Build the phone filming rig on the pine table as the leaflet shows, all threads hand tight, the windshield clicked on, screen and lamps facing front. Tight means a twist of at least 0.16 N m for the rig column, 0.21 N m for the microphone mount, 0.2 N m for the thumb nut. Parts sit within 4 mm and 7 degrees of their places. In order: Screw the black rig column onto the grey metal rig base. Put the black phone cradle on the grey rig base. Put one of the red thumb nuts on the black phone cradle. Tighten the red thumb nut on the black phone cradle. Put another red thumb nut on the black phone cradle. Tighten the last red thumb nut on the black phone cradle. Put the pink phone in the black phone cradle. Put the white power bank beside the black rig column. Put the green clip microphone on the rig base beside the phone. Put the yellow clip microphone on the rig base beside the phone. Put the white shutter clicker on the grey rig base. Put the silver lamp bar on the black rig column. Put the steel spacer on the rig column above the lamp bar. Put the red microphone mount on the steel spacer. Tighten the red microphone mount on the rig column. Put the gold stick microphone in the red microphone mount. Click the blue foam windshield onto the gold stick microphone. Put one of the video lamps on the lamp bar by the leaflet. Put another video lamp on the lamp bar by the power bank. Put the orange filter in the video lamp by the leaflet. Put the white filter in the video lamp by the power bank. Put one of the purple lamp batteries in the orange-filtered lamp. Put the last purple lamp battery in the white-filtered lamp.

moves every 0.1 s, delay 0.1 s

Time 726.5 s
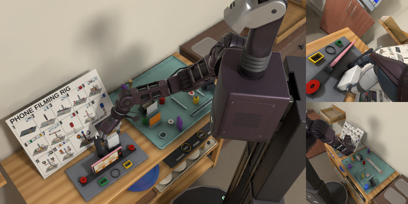C549 R453773434497600502421499439050t512506604i520569605m505569605r492536547l482535542e534715463

hold
R501501499t501514500i499494500m500493499
Rt501505500i500498500m500497500
Rt500499500i500501500m500501500
Rt500497500i500503500m500503500
Rt500495500i500505500m500505500
Rt500492500i500511500m500511500r500498502l500499503
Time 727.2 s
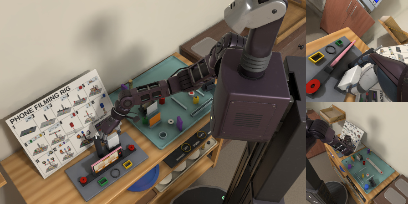C549 R453773434497600502421499439055t512504604i520571605m506571605r492536547l482535542e534715463

Rt500496500i500508500m500511500r500497503
Ri500504500m500510499r500499505l501498505
R499498498m500508499r500500503l500499502
R498493498m500506498r500500502l501498503
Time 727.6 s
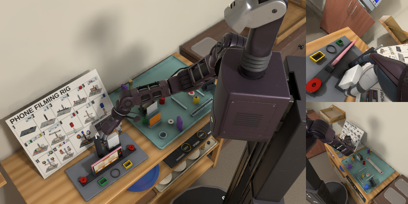C549 R453774435498600502421499439069t512498604i520580605m505580606r492534551l482534546e535716463

R498487497r500500502l500499502
R499478497
R499470497r500500502l500500501
R499463497r500500502l500500501
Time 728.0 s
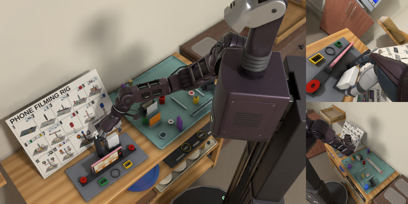C549 R453768435498600502421499439069t512499604i520580605m505581605r492534553l482532549e535715464

R498458497m501504499
R499456498
R499459499m501501500
R500473500m500497501
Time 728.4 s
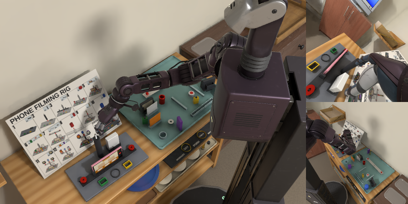C549 R453753434497600502421499439071t512499604i520580605m505584604r492534555l482532550e534712468

Rm500496501
hold
Rm500498500
hold
Rm500498500
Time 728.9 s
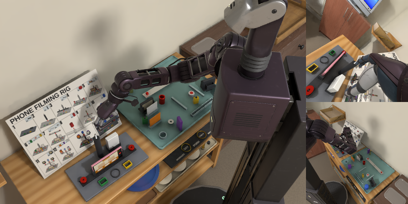C549 R453748434497600502421499439068t512499604i520580605m506580605r492534555l482532550e533711470

Rt501498500i498503500m499490499
Rt500495500i495506500m498467485
Rt500492499i494508499m499462469
Rt500493498i495506498m501470465
Rt500496499m501488475
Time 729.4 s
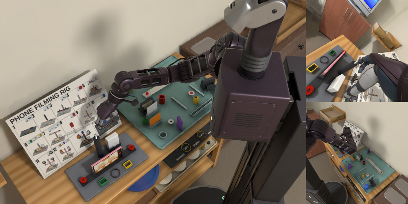C549 R453748434497600502421499439061t512494604i516586605m504549590r492534555l482532550e533711470

hold
Rt500499500m500499494
Rm500500496
hold
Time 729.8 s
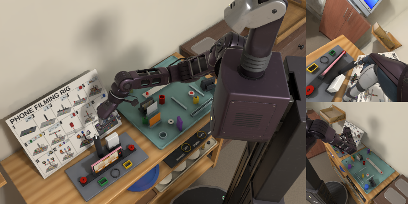C549 R453748434497600502421499439060t512489603i513587605m505537565r492534555l482532550e533711470

R507503505500502500500t500512501i499488501
R518509516500507500500
R529516527499511500500t500514500i500488500
R536520533499513499500t500512500i500491499
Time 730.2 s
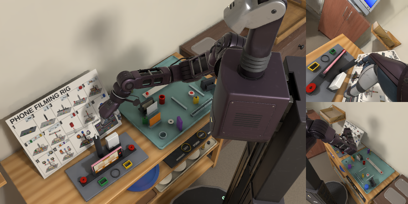C549 R456750437498600502419499442046t512498605i512577606m505537562r492534555l482532550e537711472

R539522537499514499500t500513500i500490500
R539523537500514499500t500507500i500495500e548498511
R538524537500514499500t500504500i500496500
R538524536500514499500t500502500i500497500
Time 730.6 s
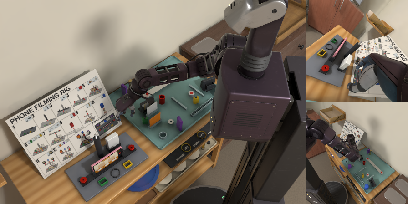C549 R470758452499600501409499458027t512512604i512567605m505537562r492534555l482532550e555711478

R536526535499514499500t500502500i500495500
R534528533499514499500t501510499i501488498m500500498r500500498l500501499
R525528525500511500500t500503500i500497500m501500500r500500501l500501500
R513526512501506500500t500499500i500503500m500500501r500500501
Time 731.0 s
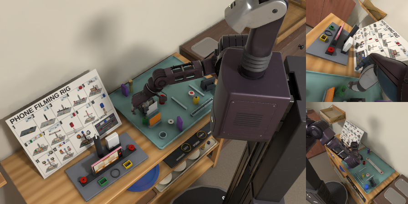C549 R485768466500600499403500476020t513516604i513561605m505537562r492534555l482533549e571708480

R504520502
hold
R499503499
hold
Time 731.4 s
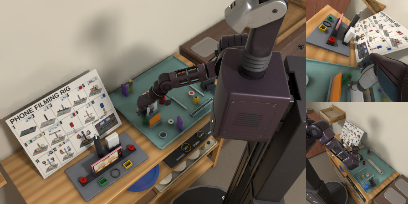C549 R488776469500600500402500481022t512515604i513564605m505537562r492534556l482533549e573710478

hold
R500505499
R499510499
R499513499500501499500
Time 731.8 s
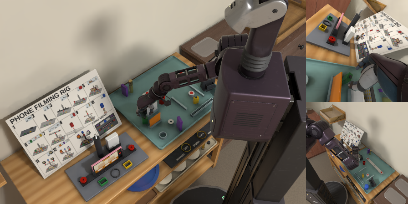C549 R488778469500600500402500481023t512515604i513564605m505537562r492534556l482533550e573710478

R499513499
R500513499500500500500
R500513499
R500510500
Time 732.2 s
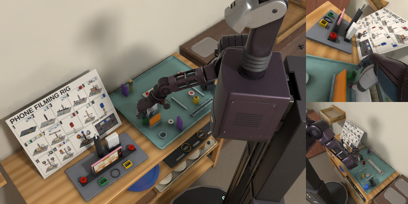C549 R488783469500600500402500482023t512515604i513564605m505537563r492534556l482533550e571712476

R500507499
hold
R499501499
hold
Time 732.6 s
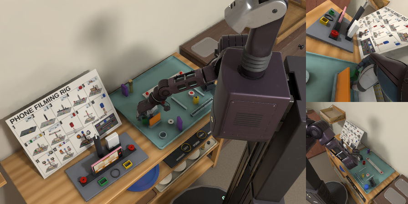C549 R488785469500600500402500482023t512515604i513564605m505537563r492534556l482533550e570712475

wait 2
Rt500505500i500496500
hold
Ri500496500
Rt500504500i500496500
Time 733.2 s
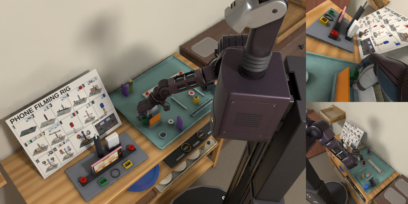C549 R488786469500600500402500482017t513519604i513561605m505537562r492534556l482533550e570712475

Ri500496500
Rt500503500i500496500
Rt500504500i500496500
Rt500503499i500497499
Rt501510497i501490497m500500498r500500498l501500499
Rt501516495i502484495m500500497l501500498
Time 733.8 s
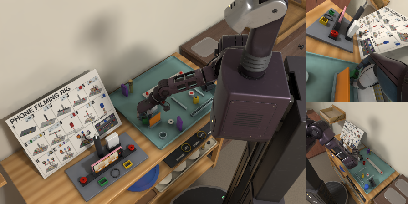C549 R488785469500600500402500482013t513522605i513558605m505536562r492534556l482533550e570712476

R500498499t501517495i502484495r500500497
R500495499i502483495m500500497l500500498
R500490499r500500498l500500498
R500485499t502517495m500500497r500500498
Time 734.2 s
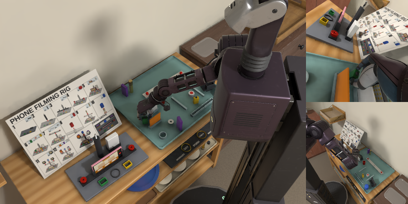C549 R488785469500600500402500482011t512523604i513556605m505537559r492534553l482533547e570712476

R500485499i503484495r500500498l500500498
hold
Rm500500498r500500498l500501498
hold
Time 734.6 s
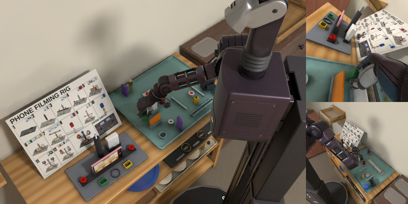C549 R488780469500600500402500482011t512523604i513556605m505537556r492534551l482533545e572711477

Rm500500498r500500498l500501498
hold
Rm500501498r500501499l500501499
R500489498500499500500
R499472495500496500500
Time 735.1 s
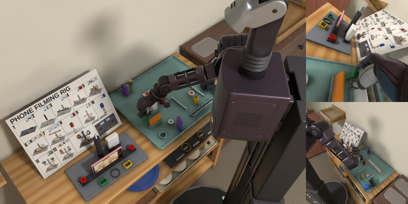C549 R488780469500600500402500482011t512523604i514556605m505537553r492534548l482535543e572711477

R498458486500494500500r499501499
R497455472500493500500
R496464458500492500500
R494478447500492500500e493514485
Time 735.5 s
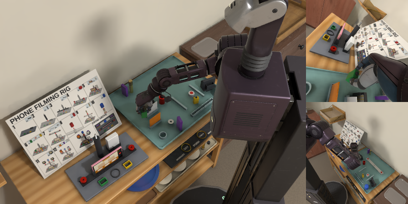C549 R487764462500600500403500474011t512523604i514556605m505538553r491535547l482535543e573707481

R492492441500492500500e488522476
R490502439500492501500e484525470
R486507440500492501500e479524468
R482509442500492500500e474522467
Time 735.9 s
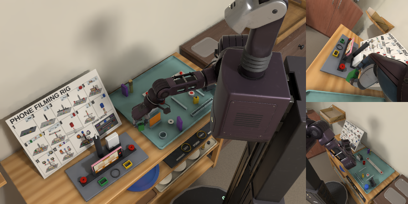C549 R484762439499600500407499463011t512523604i514556605m505538553r491535547l482535543e569715473

R476509444500491500500e468519466
R471509447500491500500
R466508449500492501500
R461508452499492501500
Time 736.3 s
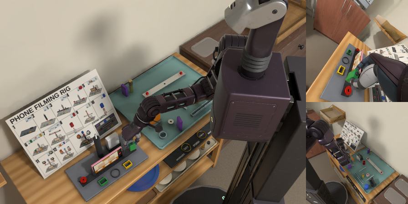C549 R474766418499600500412500453011t512523604i514556605m505538553r491535547l482535543e557722459

R458509456500492501500
R455509459500492500500e448493473
R456511461500492501500e447487476
R458514465500492501500e450484474
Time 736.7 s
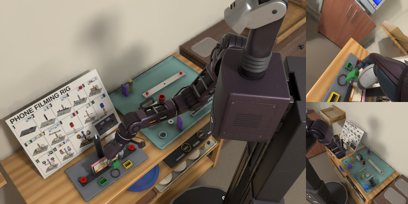C549 R457769401499600500418499443011t512523604i514556605m505538553r491535547l482535543e538723446

R468518473500494501500e462487474
R482520485t503517495r500501500
R494517494
R500509499
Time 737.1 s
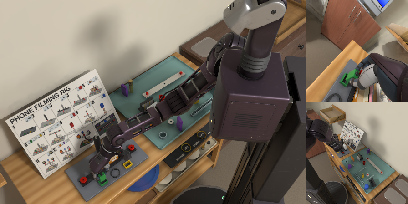C549 R446777391498600500422499438011t513523604i514556605m505538553r491536547l482535543e522718436

hold
hold
hold
R500500500
R500501500501500501500
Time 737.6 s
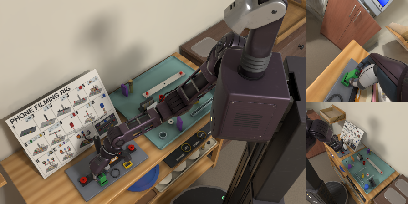C549 R446778391498600500422498438011t513523604i514556605m505538553r491536547l482535543e522718435

R500502501
R500503500
R500504500
R500505499
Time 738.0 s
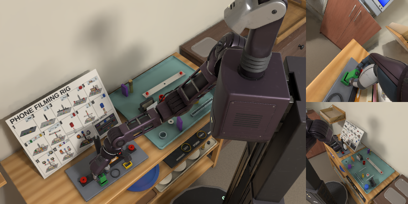C549 R446779392497600501422498438011t513523604i514556605m505538553r491536547l482535543e522718435

R501505499
R501505499
R501506499
R500506499
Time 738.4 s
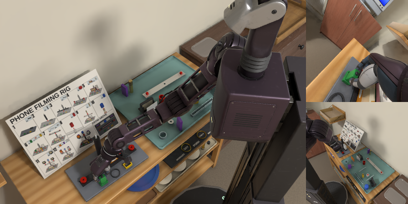C549 R446781392497600501422498438011t513523604i514556605m505538553r491536547l482535543e522718435

R500506499
R500505499
R501505500
hold
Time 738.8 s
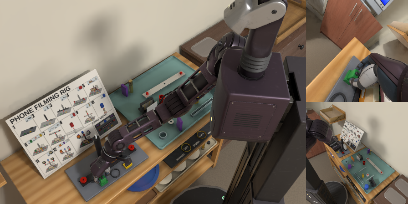C549 R446784392497600501422498438011t513523604i514556605m505538553r491536547l482535543e521717433

hold
R501500499
hold
hold
R500500500
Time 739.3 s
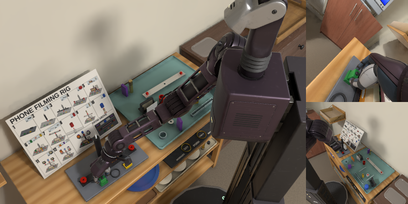C549 R446784392497600501422498438011t513523604i514556605m505538553r491536547l482535543e521717433

hold
hold
R501500500t501510497i501490497
Rt500502500i500498500
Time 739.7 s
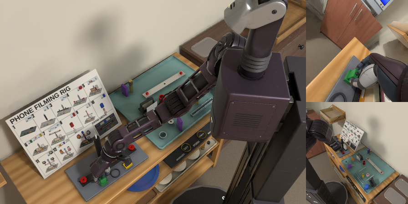C549 R446784392497600501422498438011t513523604i514556605m505538553r491536547l482535543e521717433

Rt500498500i500502500
Rt500496500i500503500
Rt500493500i500506500m500500501r500499501l500499501
Rt500493500i500506500m500499505r500499504l500500502
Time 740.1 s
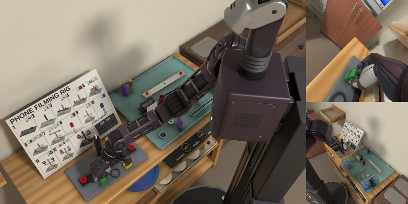C549 R446784392497600501422498438015t513521604i513559605m505538553r491536547l482535543e521717434

Rt500496500i500504500m500500505r500499503l500499503
Rm500500505r500498503l501497504
R500495499i499500500m500500505r500499504l501498504
R500485499l500500503
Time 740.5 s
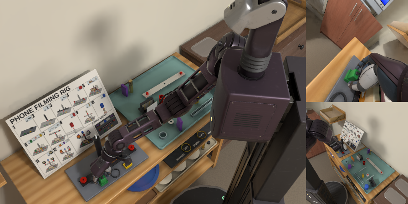C549 R446784392497600501422498438023t513515604i513564605m505537558r491534551l482534546e521717434

R502474503r500501503l500500502
R504466513m500500501r500500502
R507463524500499500500m500500501
R509467531l500500501
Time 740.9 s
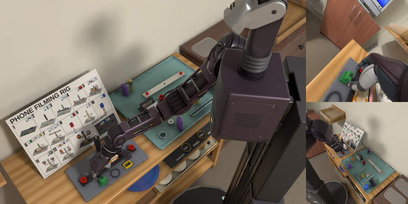C549 R447775394497600501422498438023t513515604i512564605m505537562r492534555l482533549e523718438

R509474531500499499500
R507481526
R505488517500499499500
R503494508
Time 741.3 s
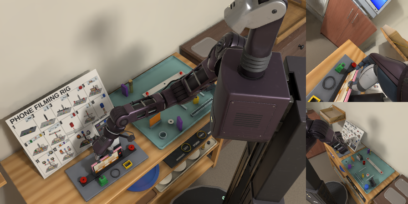C549 R450764406497600501422498437023t513515604i512564605m505537562r492534555l482533550e527718450

hold
hold
hold
R500500499 B499499499
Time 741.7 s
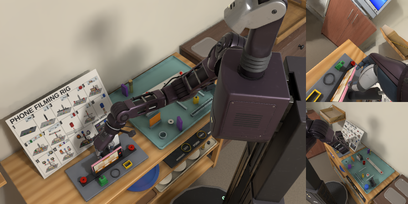C549 R451762408498600501423499437023t513515604i512564605m505537562r492534555l482533550e528717453

B493495494
B484488486
B474480477
B464473469
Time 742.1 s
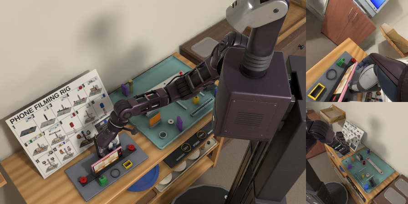C549 R455763413498600501421499439023t513515604i512564605m505537562r492534555l482533550e532717455

B457468463
B451465459
B448463456
B446461454
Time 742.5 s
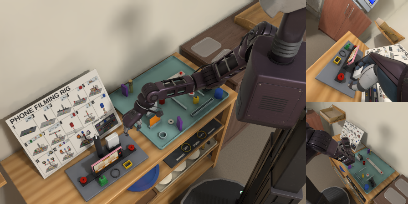C549 R480763438498600501415499448023t513515604i512564605m505537562r492534555l482533550e559717469

B445461453
B448463455
B451465458
B458469463
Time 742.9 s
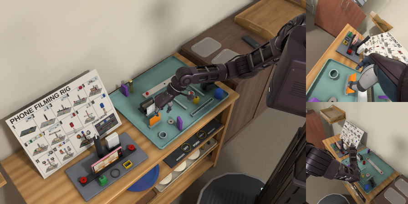C549 R512762462498600501408499460023t513515604i512564605m505537562r492534555l482533550e594717483

B465474470
B474480477
B483488485
B493495494
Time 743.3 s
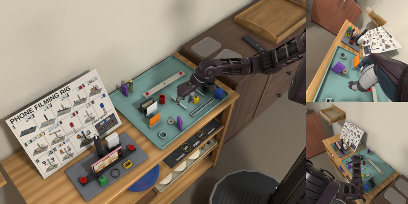C549 R534762475498600501405498467023t513515604i512564605m505537562r492534555l482533550e620717489

hold
hold
hold
hold
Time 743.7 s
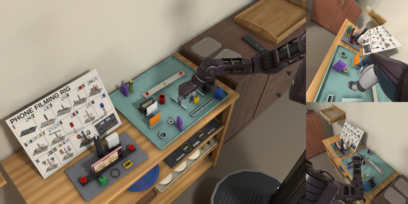C549 R534763475498600501405499468023t513515604i512564605m505537562r492534555l482533550e623717490

hold
hold
hold
R509504513
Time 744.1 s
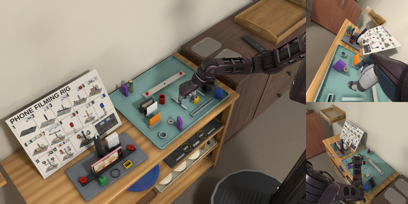C549 R535762475498600501405499468023t513515604i512564605m505537562r492534555l482533550e623717490

R519509528500499499500
R527513541499499499500
R529515544499499499500
R528517543499499499500
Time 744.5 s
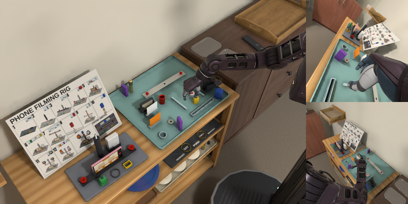C549 R542766487499600501406499467023t513515604i512564605m505537562r492534555l482533550e629716495

R525520538
R517521525500499500500
R509520512
R503513504
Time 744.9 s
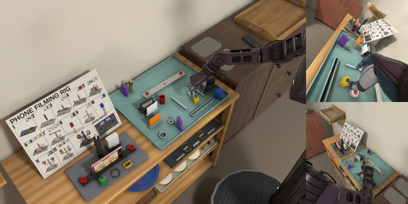C549 R551774500499600500406500466023t513515604i512564605m505537562r492534555l482533550e635713501

R500505500
hold
hold
hold
R500504498500500499500
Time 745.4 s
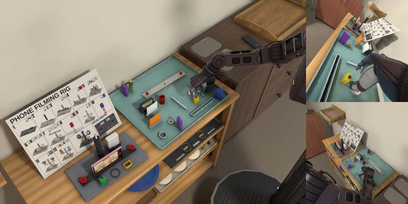C549 R551777501500600500406500466023t513515604i512564605m505537562r492534555l482533550e635714501

R500509498
R500513499
R500513499
R500513499
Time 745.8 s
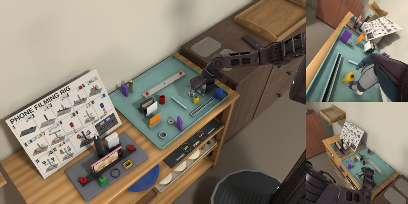C549 R551780501500600500406500465023t513515604i512564605m505537562r492534555l482533550e634714499

R500513499
R500510499
R500507499
R500503499
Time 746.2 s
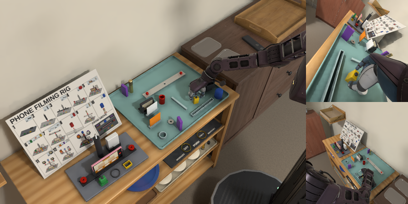C549 R551785501500600500406500466023t513515604i512564605m505537562r492534555l482533550e632715498

hold
hold
Rt499505500i500495500
hold
Ri500495500
